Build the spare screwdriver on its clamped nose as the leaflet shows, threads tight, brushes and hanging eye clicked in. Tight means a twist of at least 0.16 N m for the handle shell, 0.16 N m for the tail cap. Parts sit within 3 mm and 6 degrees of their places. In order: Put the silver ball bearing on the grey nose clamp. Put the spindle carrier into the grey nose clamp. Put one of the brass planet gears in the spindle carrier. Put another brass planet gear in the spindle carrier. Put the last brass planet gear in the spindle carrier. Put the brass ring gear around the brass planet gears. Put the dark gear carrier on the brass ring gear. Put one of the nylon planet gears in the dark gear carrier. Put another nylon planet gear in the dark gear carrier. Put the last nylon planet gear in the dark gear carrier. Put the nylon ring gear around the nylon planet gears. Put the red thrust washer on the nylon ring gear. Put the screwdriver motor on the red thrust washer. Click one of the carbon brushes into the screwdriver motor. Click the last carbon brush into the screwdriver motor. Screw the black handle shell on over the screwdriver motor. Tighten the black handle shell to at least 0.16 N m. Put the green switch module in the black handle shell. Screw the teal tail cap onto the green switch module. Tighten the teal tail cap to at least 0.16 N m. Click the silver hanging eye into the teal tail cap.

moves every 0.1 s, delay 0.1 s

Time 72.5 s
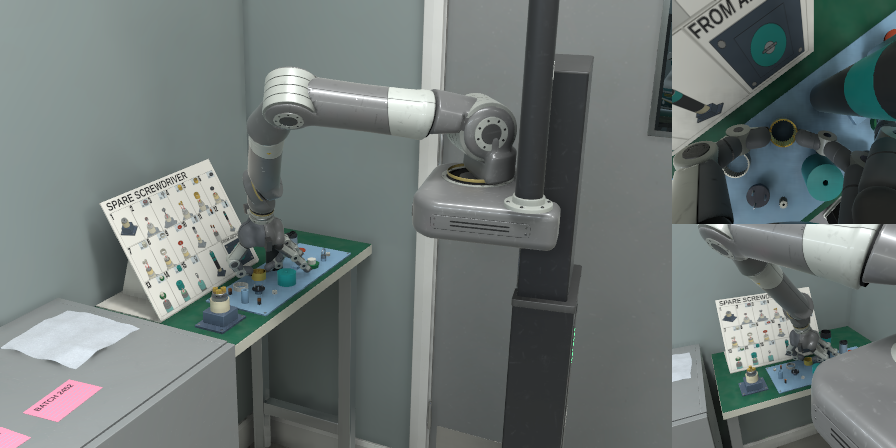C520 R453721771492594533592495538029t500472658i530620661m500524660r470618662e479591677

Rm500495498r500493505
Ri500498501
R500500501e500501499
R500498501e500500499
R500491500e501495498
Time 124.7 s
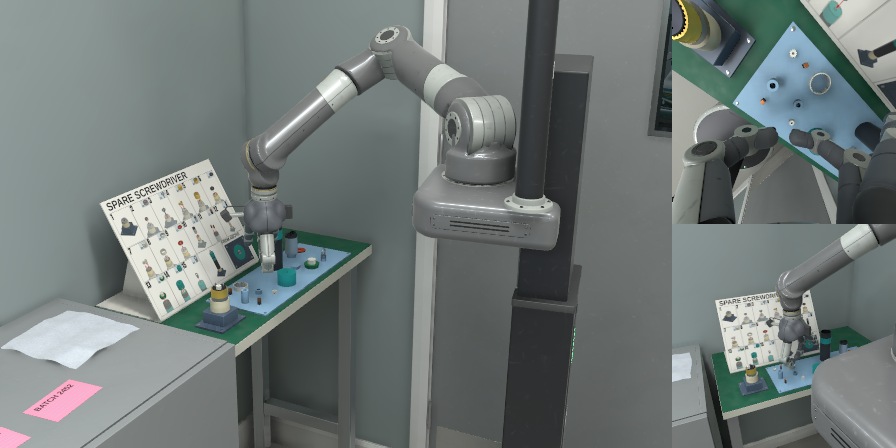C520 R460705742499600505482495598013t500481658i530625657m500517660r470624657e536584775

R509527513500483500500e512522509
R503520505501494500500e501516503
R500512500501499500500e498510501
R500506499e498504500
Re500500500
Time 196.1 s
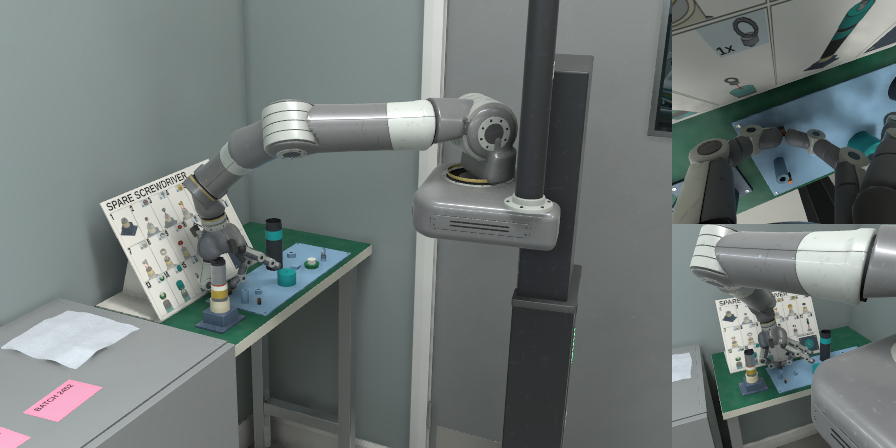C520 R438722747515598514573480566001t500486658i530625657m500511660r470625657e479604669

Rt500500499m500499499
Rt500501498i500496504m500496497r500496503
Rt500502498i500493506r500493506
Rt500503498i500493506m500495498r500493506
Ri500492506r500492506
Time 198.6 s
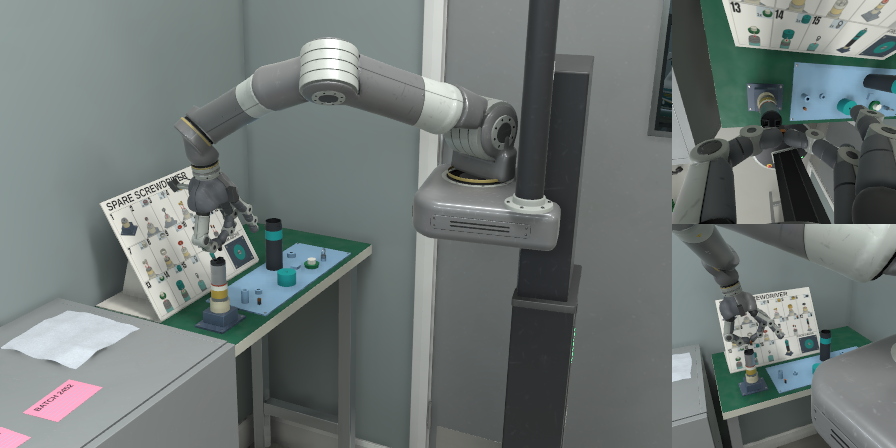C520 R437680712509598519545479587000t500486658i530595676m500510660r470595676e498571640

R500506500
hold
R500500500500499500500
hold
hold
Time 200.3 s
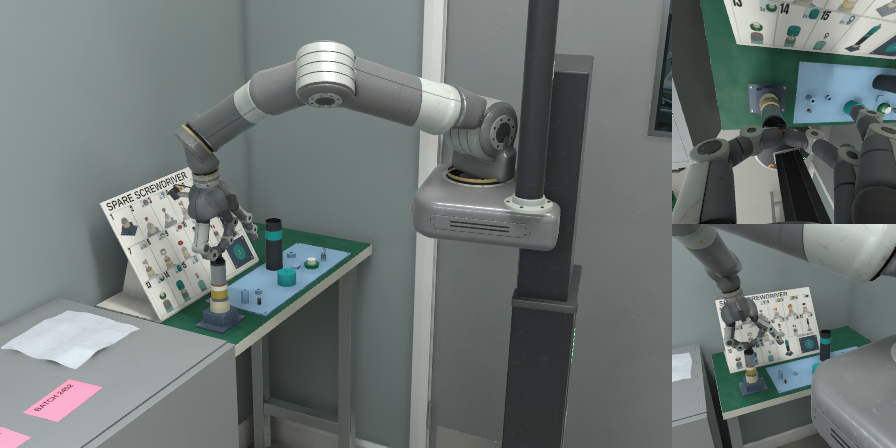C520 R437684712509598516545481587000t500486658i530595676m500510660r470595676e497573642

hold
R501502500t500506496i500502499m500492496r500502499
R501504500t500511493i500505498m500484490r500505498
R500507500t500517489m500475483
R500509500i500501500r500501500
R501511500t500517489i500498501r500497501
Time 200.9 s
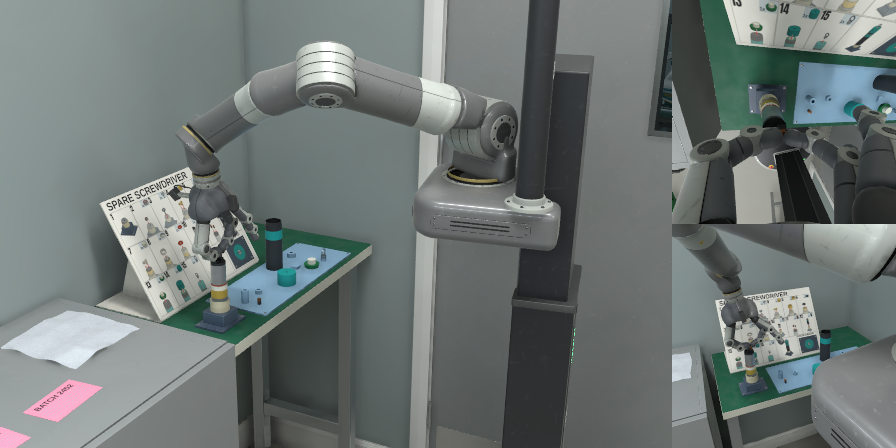C520 R437685712509598517545481587000t500486658i530599674m500510659r470599674e496573642

R501513500i500496501m500474482
R500515500t500516490i500497501r500497501
R501515500
R501515500
R501514500
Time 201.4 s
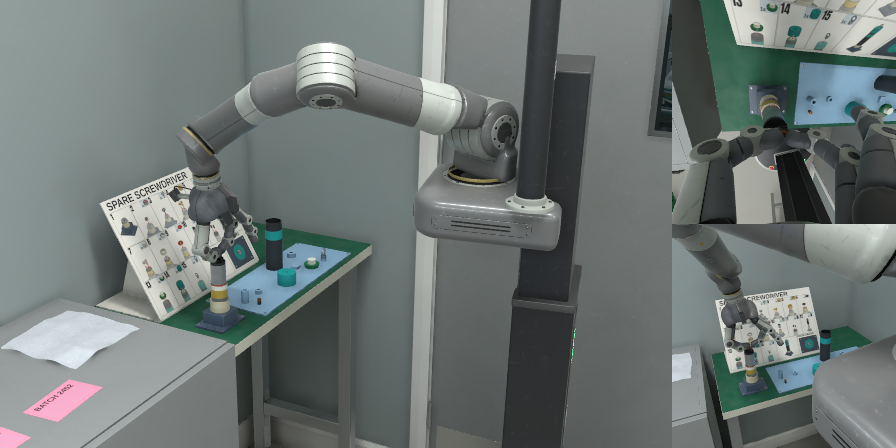C520 R437686712508598517545482587001t500487656i530595676m500512658r470596676e496573642

R501509500
R501505500
R501501500
R501499500
hold
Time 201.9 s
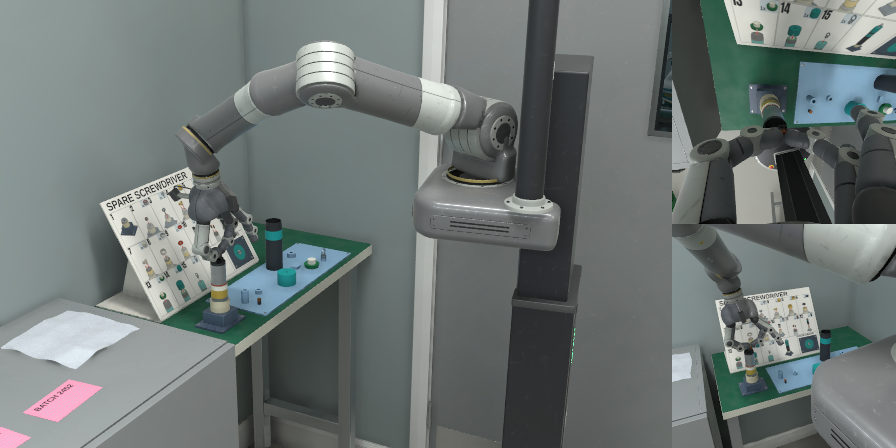C520 R437685712509598516545481587000t500487657i530595676m500511659r470595676e497573642

R500500500
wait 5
Rt500509495m500486492
Rt500499500m500499500
Rt500498500m500501500
Rt500497500m500503500
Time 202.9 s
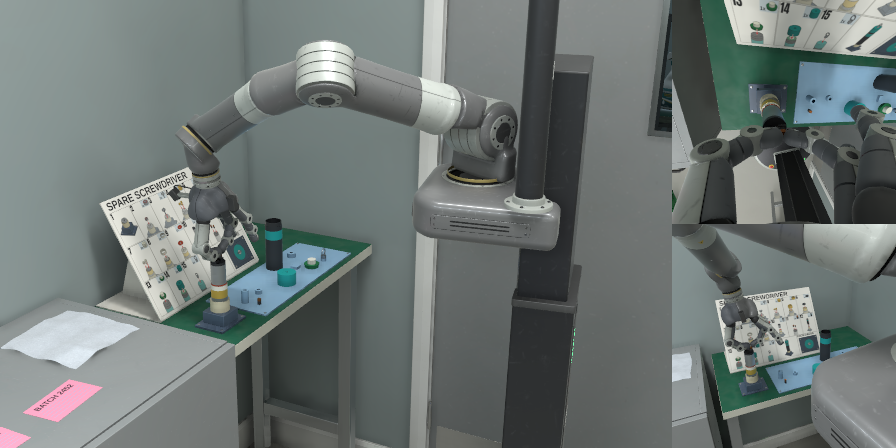C520 R437685712509598516545481587000t500487658i530595676m500510660r470595676e497573642

Rt500496500m500505500
Rt500495500i500508496m500506500r500508496
Ri500516491r500518490
Rt500498500i500517490r500520488
Ri500516490r500518488
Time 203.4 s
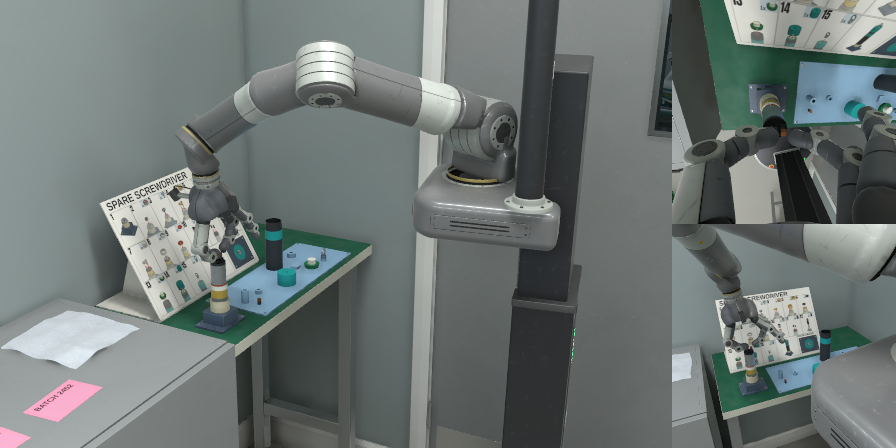C520 R437685712509598516545481587012t500481658i530606670m500516660r470607670e497573642

Ri500512491r500512492
Ri500510492r500508494
Ri500507494r500504497
hold
hold
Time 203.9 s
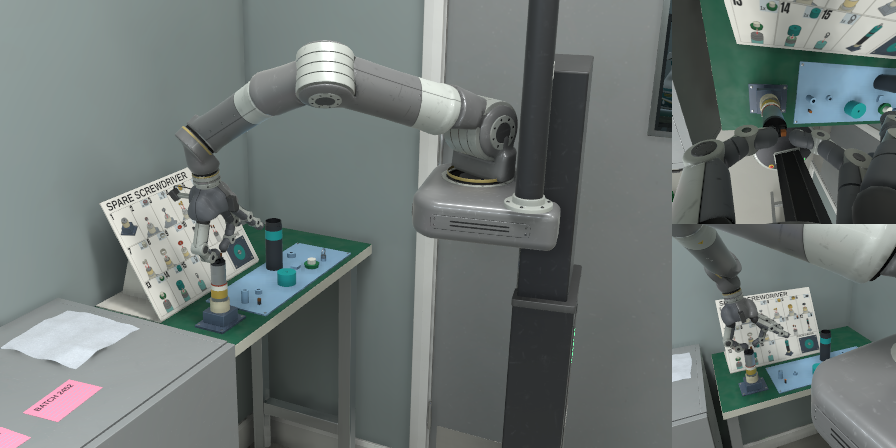C520 R437685712509598516545481587013t500481658i530623658m500516660r470623658e497573642

R502490502i500501499r500501499
R505482505500501500500
R518482518501504500500
R531489531501507499500e502489506
R536502537501508499500e497496510
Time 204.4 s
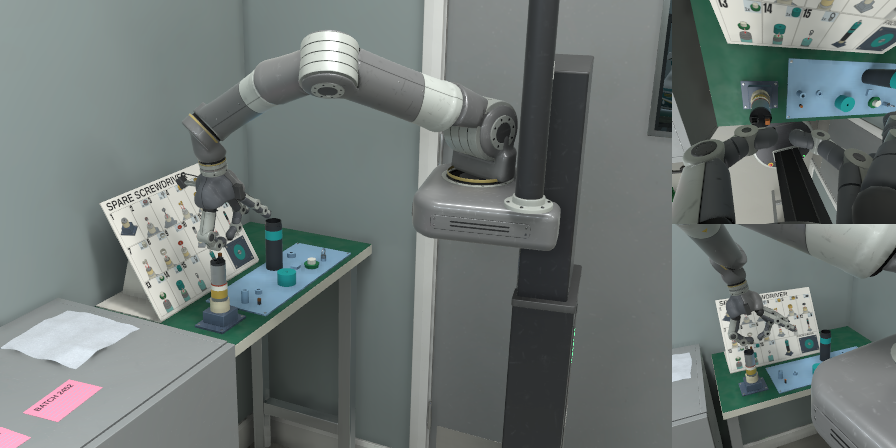C520 R443679718510598517549480585013t500481658i530624657m500516660r470624657e498568642

R533516535501507500500e492504512
R524531524501505500500e488513510
R515540515501503499500e485522508
R508543508e485527506
R503542504500501500500e488526504
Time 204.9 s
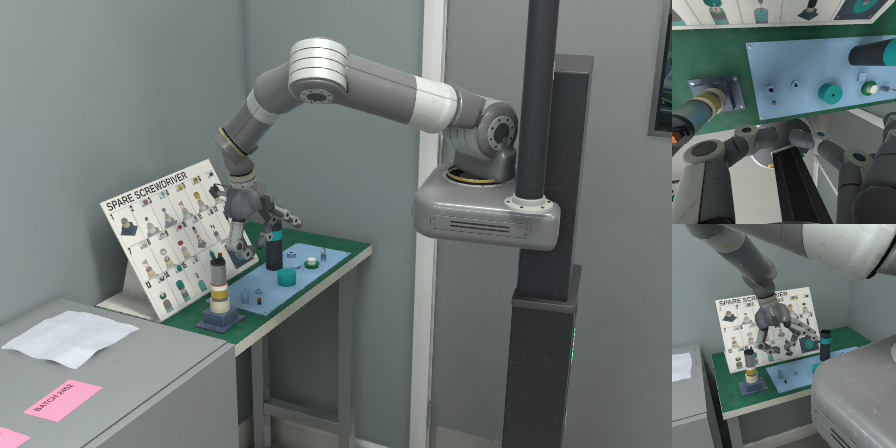C520 R456693732512598517557479580013t500481658i530624657m500517660r470625657e493572648

R502540501
R501538500
R500530500
R500522500
R500513499
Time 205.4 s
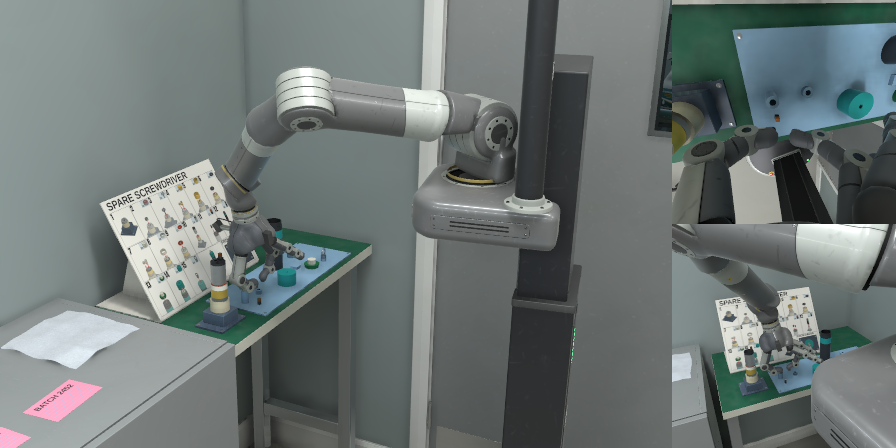C520 R457712732513598517557479579013t500481658i530624657m500517660r470625657e487586651

R500505500
R500501500
hold
R500500500
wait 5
R500507500500499500500
R500514500500498500500
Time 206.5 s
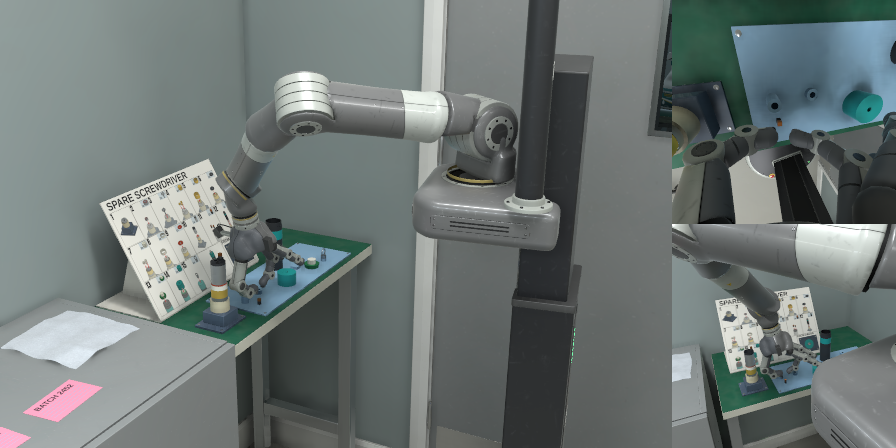C520 R457715732512598517557479579013t500481658i530624657m500517660r470625657e487588652

R500516501
R500512501
R500507500
hold
hold
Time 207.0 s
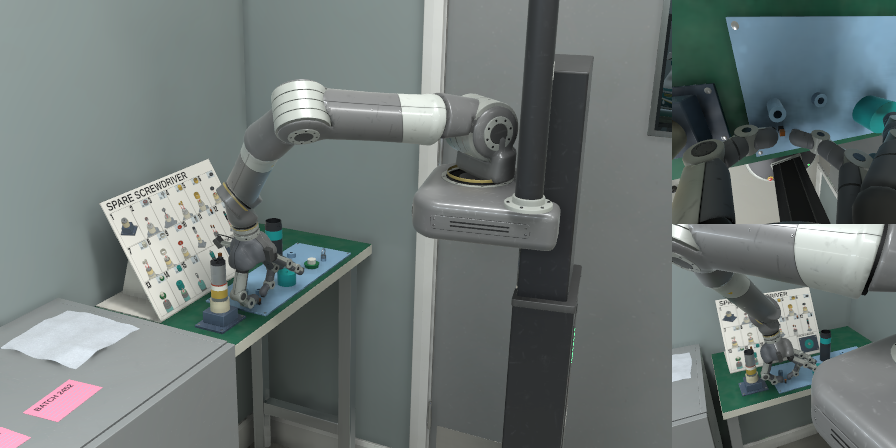C520 R457722732512598517556479580013t500481658i530624657m500517660r470625657e485592653

Rt500504500m500496500
Rt500505500m500495500
Rt500505500
Rt500504500m500495500
Rt500504500m500495500
Rt500504500m500495500
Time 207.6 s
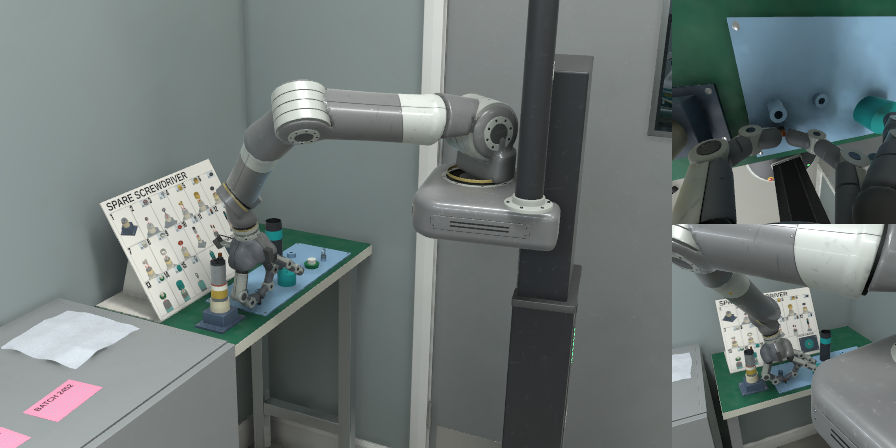C520 R457722732512598517556479580003t500486658i530624657m500511660r470625657e485592653

Rt500500499m500499499
Rt500501498i500497503m500496497r500497503
Ri500495505r500494505
Rt500503498i500493506m500495498r500493506
Rt500504498i500492506m500495498r500493506
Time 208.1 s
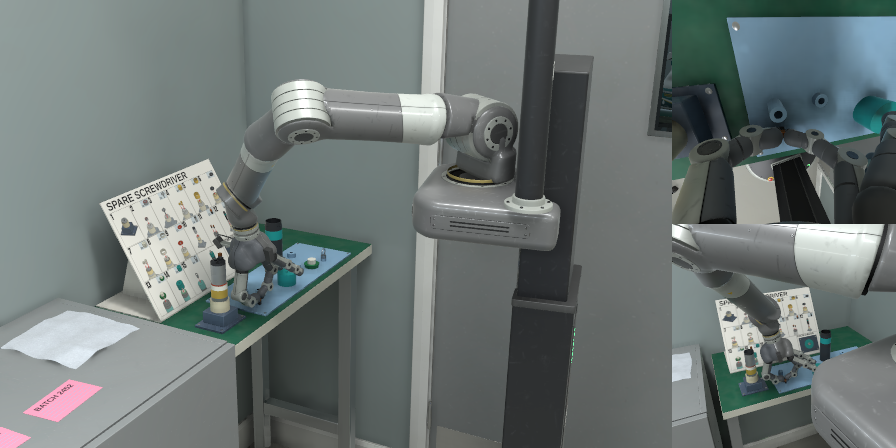C520 R457722732512598517556479580000t500486658i530623659m500510659r470622659e485592653

Ri500492506m500494497r500492506
Ri500492506r500492506
Ri500492505r500493505
R500499500i500492505r500493504
R500497500i500492505
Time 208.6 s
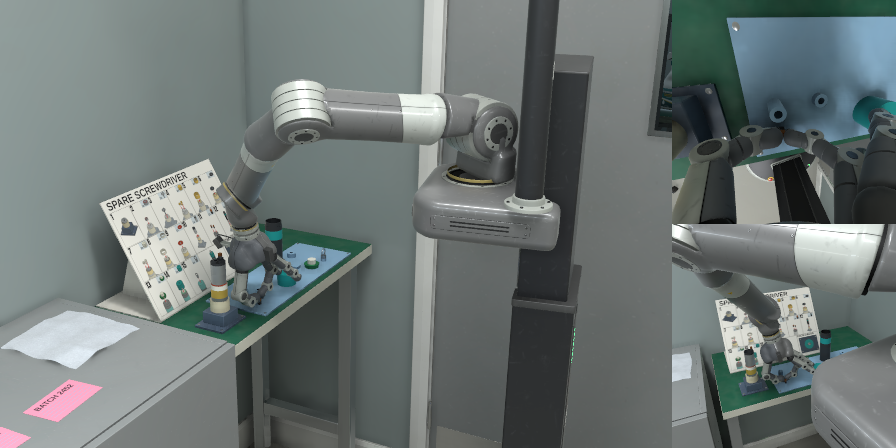C520 R457722732512598517556479580000t500486658i530612667m500510660r470611668e485592653

R501491500i500492505r500496503
R501482500i500492505r500494503
R500467500i500492504r500495503e507479494
R499453500500499500500i500494503r500499500
R498445497500495500500i500495502r500498501
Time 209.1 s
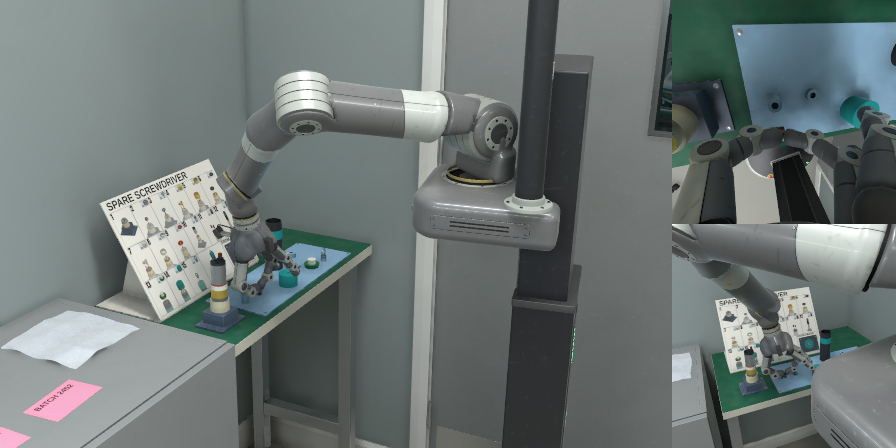C520 R457715732512598517556479580000t500486658i530603673m500510660r470602673e487586651

R495443494500489500500i500495502
R490449489500477499500
R485459483500464499500
R482471479500458499500e523463498
R481481478500457500500e519468503
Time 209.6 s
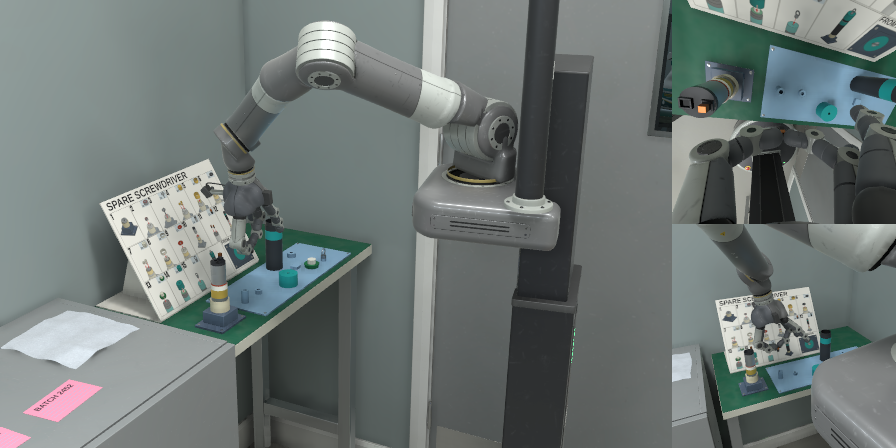C520 R452685727505598520525479595000t500486658i530595676m500510660r470600675e498563648

R481488479500457500500e516470511
R481490480500458500500
R481492480500458500500
R482493479500458500500
R483499481500460500500
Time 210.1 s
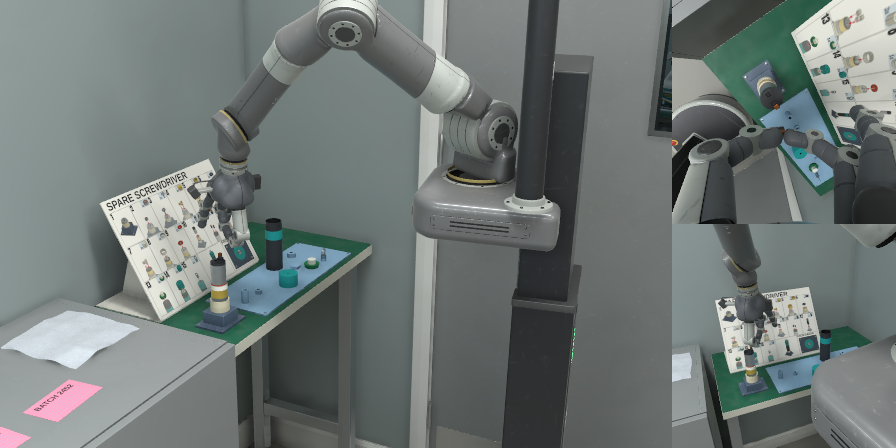C520 R441678715489598518447479582000t500486658i530595676m500510660r470600675e507546655

R485505484499465500500
R490511490499478500500
R496513496500492500500
R500511499500498500500
R500505499
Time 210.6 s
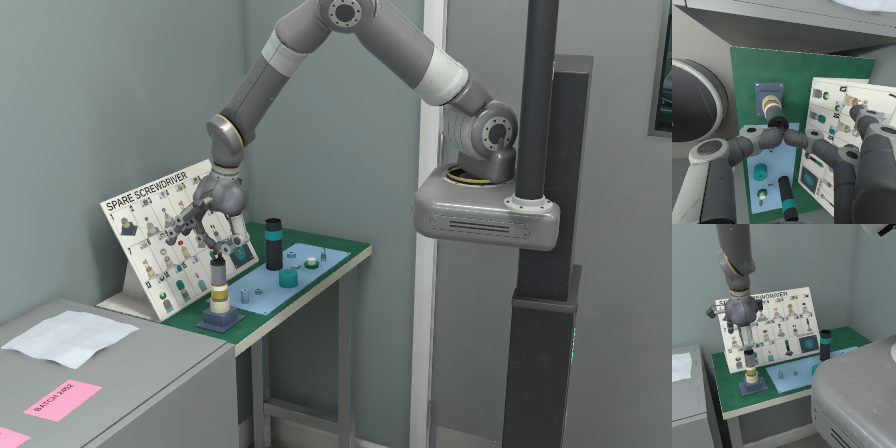C520 R435681708482598510413479545000t500486658i530594676m500510660r470600675e506543665

hold
R500500501
hold
hold
hold
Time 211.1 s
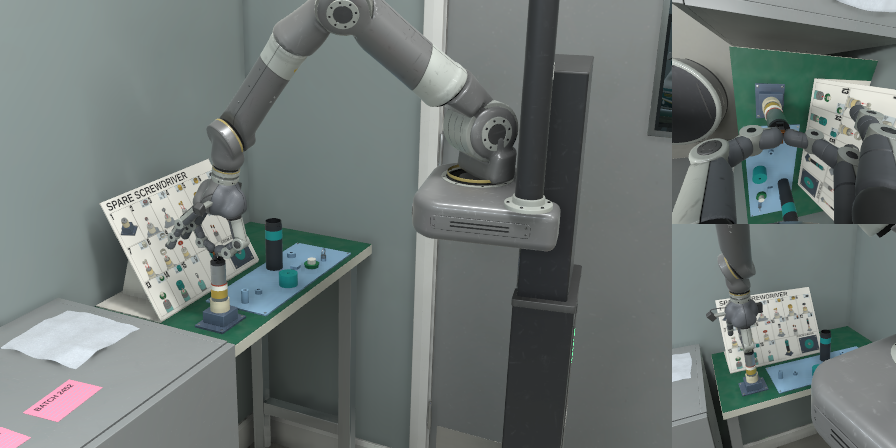C520 R435683708482598510413479545000t500486658i530594676m500510660r470600675e505543666

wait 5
R500501499
R500502499500500499500
R500502500
R500502500
R500503500
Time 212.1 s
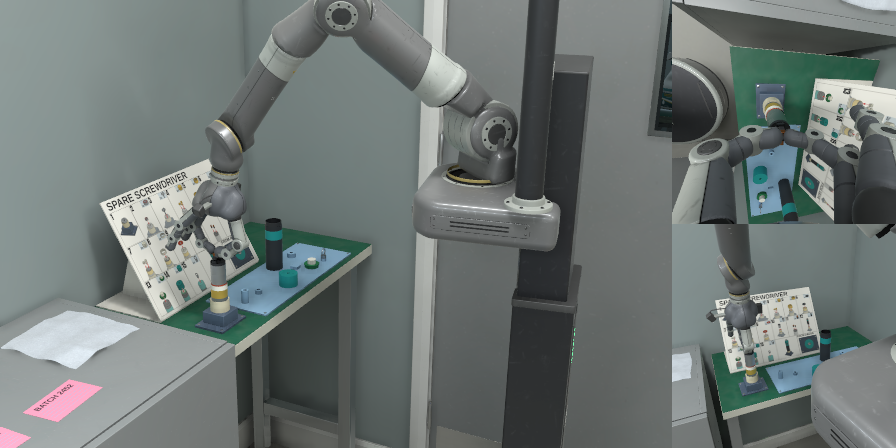C520 R435683708483598510413480545000t500486658i530594676m500510660r470600675e505544666

R500503500
R500502500
R500501500
hold
hold
R500502500t500506496i500503499m500492496r500500499
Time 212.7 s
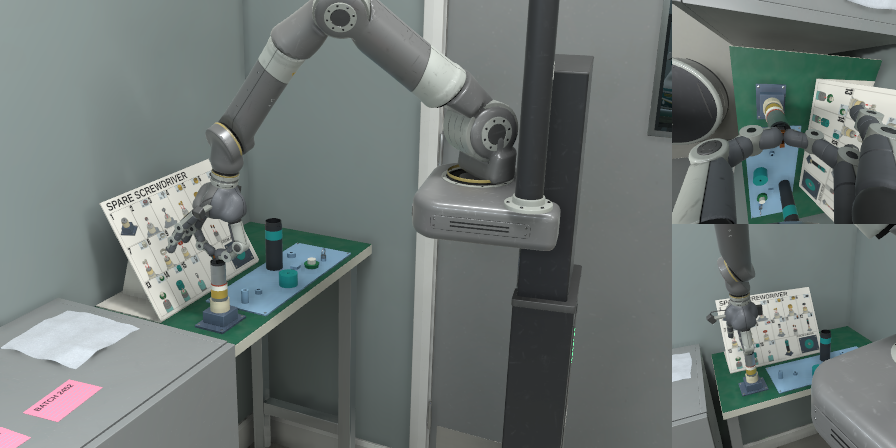C520 R435685708483598510413480545000t500486658i530594676m500510660r470600675e504544666

R500504500t500511493i500506497m500484491r500502498
R501506500t500517489i500504498m500475484r500501499
R501509500i500501500m500475483r500498501
R500512500t500517489i500497501r500496502
R500513500m500474482r500496502
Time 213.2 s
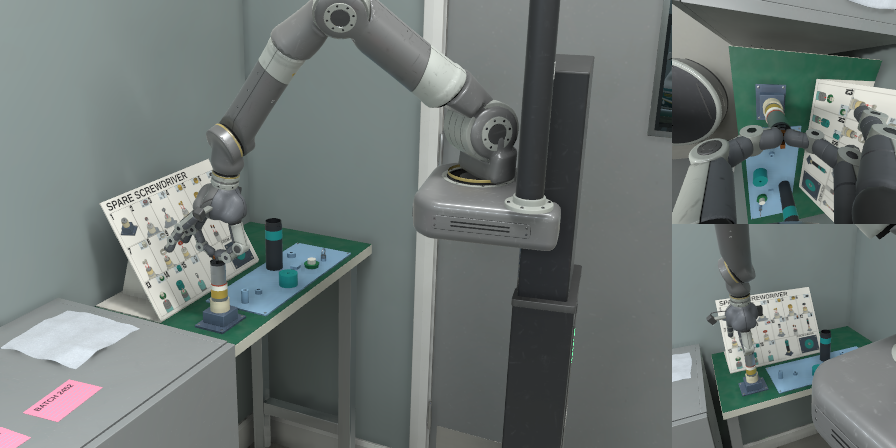C520 R435685708482598510413480545000t500486658i530599674m500510659r470600674e504545666

R500514500i500497501r500497501
R501515500
hold
hold
R500509500
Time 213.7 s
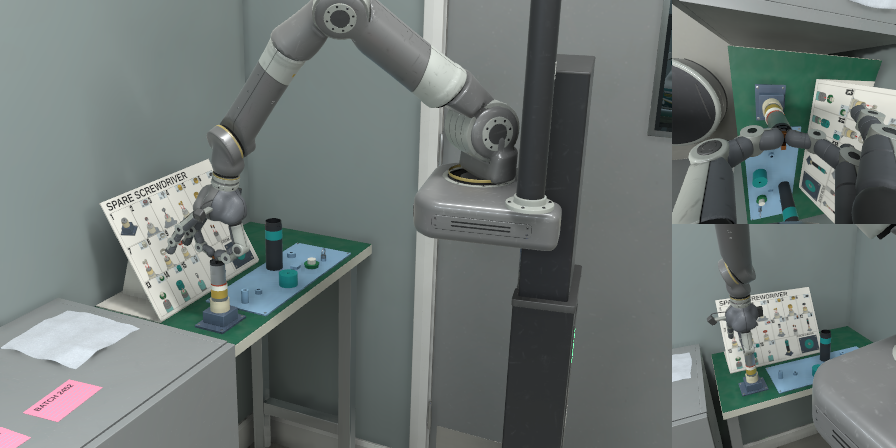C520 R435686708482598510413479545001t500487656i530595676m500512658r470595676e503545667

R501504500
R501501500
R500499500e500501495
R500499500e499501495
Re500500498
